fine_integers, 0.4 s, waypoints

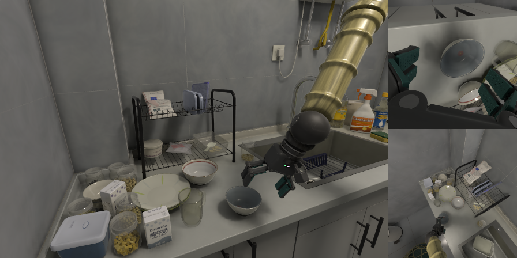R 686 -157 103, 45 3 -89, 75 54 39, 112. Camera 572 384 469, 52 -79 -31, -84 -54 -4
68616,-15739,10340,13027,23909,3447,11192

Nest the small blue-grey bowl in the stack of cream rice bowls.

67921,-16535,9859,13549,23731,3001,11195
